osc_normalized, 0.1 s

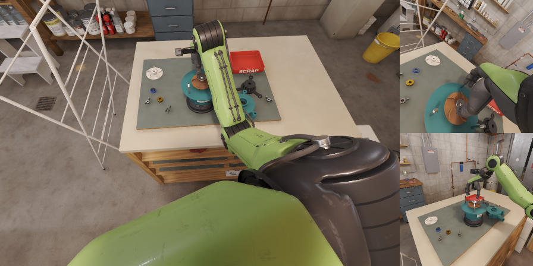R 593 -228 225, 3 0 -100, 97 -25 3, 60, tips 15 9 124, 24 84 125, 6 84 126, -10 40 66. Base. Head -24 63. Camera 107 -26 695, 41 -18 -89, -40 -92 0

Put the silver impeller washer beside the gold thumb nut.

[-0.010, -0.021, -0.009, -0.001, -0.001, -0.014, -0.26, 0.000, 0.000, 0.000, 0.000, 0.000, 0.000, 0.000, 0.000, 0.000, 0.000, 0.000, 0.000, 0.000, 0.000, 0.000, 0.000, 0.000]
